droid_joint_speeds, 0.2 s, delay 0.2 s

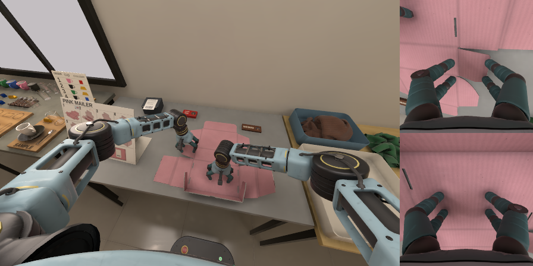R joints 70 13 -108 77 74 -65 -20, 439 -22 817, 0 0 -100, -2 100 0, 71, tips 19 -47 131, 19 40 131, -19 45 131, -19 -45 131. L joints 69 29 -93 63 88 -63 -56, 552 155 855, 1 -20 -98, -2 98 -20, 51, tips 18 40 131, 19 -28 130, -19 -28 130, -19 39 131. Torso joints 786. Base. Camera 127 18 1483, 65 12 -75, 19 -98 0

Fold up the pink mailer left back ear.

[0.00, -0.01, 0.00, -0.01, 0.00, 0.00, 0.00, 0.29, 0.000, 0.000, 0.000, 0.000, 0.000, 0.000, 0.000, 0.000, 0.000, 0.000, 0.000, 0.000, 0.02, 0.14, 0.04, 0.10, 0.01, -0.05, -0.04, 0.47, 0.000, 0.005, -0.001, 0.000, -0.007, -0.003, 0.000, -0.007, -0.003, 0.000, 0.005, 0.000, 0.000, 0.000, 0.000, 0.00]
